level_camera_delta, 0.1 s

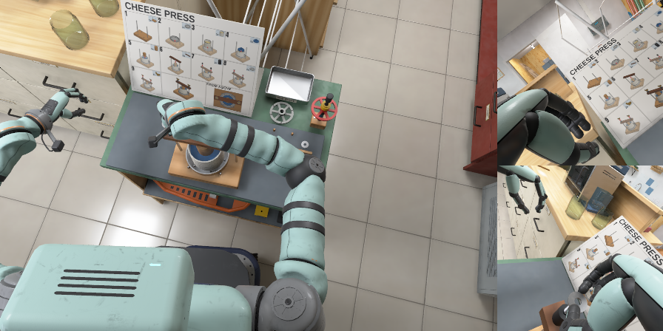R -212 824 360, -21 97 -11, -41 1 91, 9, tips 15 24 90, 15 55 91, 5 37 57. L -456 866 435, 30 89 35, -23 42 -88, 15, tips 13 -25 104, 18 -53 105, 4 -53 105. Base. Camera 1069, 0 96 29, 100 0 0

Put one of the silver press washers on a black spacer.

R499505500500500500497t500503500i501498499m500500500 L500500500500500500501t500500500i500500500 B500500500
